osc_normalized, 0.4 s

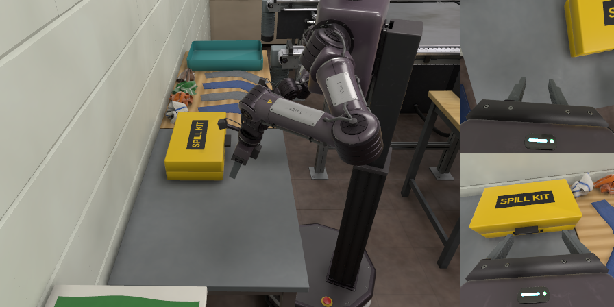R 391 -25 150, 74 29 -61, 36 -93 0, 102. L 273 344 191, 31 4 -95, 13 -99 0, 47. Base. Camera -89 1172 905, 34 -74 -59, -91 -41 -2

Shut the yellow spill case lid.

[0.015, -0.185, 0.187, -0.040, 0.118, -0.049, -0.85, 0.000, 0.000, 0.000, 0.000, 0.000, 0.000, 0.15, 0.000, 0.000, 0.000]
